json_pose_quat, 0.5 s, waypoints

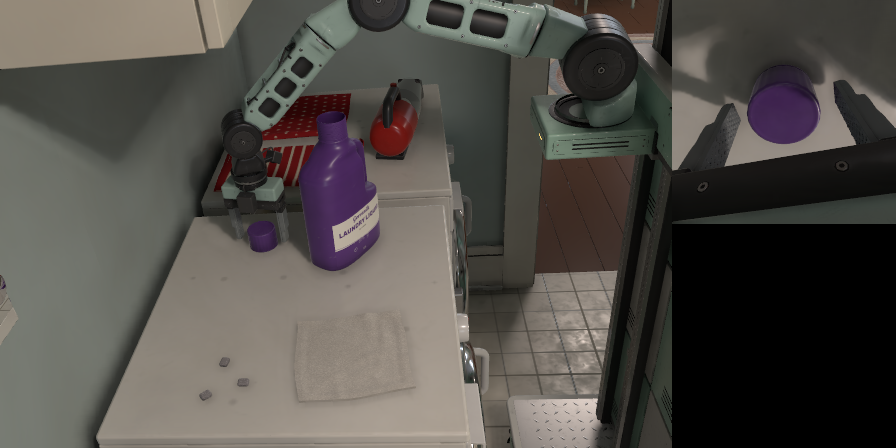R 850 -80 27, 0 0 -100, -98 20 0, 86. Camera 537 1029 779, 12 -83 -55, -99 -7 -11
{"arm": {"position": [0.850, -0.080, 0.027], "rotation": [0.001, 0.633, -0.774, -0.002], "gripper": 0.086}}

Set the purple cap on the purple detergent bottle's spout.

{"arm": {"position": [0.850, -0.080, 0.020], "rotation": [0.000, 0.633, -0.774, -0.001]}}
